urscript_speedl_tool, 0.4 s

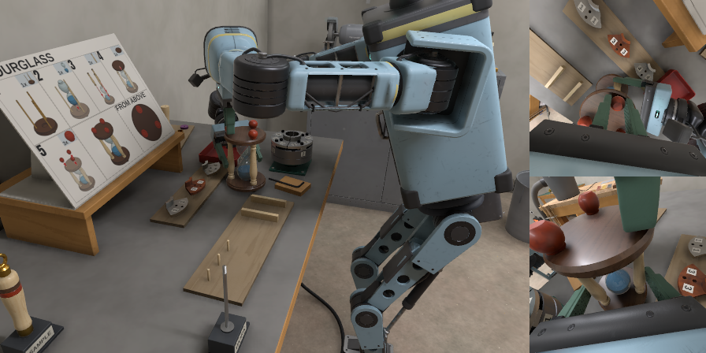R -58 488 1017, 35 48 -81, -92 1 -40, 88. L -89 386 1001, -1 100 1, -24 -1 97, 23. Base. Camera 559, 0 47 88, 100 -1 0

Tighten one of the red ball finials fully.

speedl(in_tool([0.000, 0.000, 0.000, 0.00, 0.00, 0.00]), a=5) # right
rq_move(68) # right
speedl(in_tool([0.000, 0.000, 0.000, 0.00, 0.00, 0.53]), a=5) # left
rq_move(231) # left
set_base([0.000, 0.000, 0.000])
